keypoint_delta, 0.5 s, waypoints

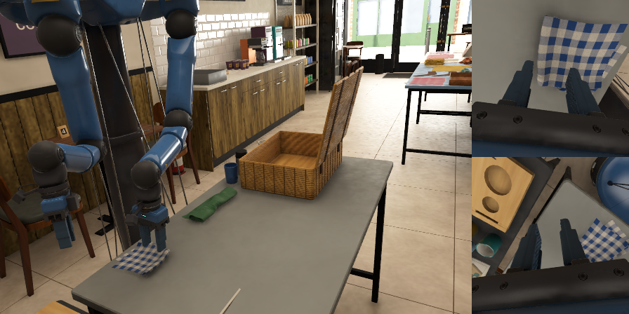R -469 485 795, 6 99 -13, -23 14 96, 29. L -284 581 903, -6 100 3, -87 -7 49, 46. Base. Camera 1451, -3 34 94, 100 7 0

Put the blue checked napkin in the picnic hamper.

R499500500 L500556503507503494508498495
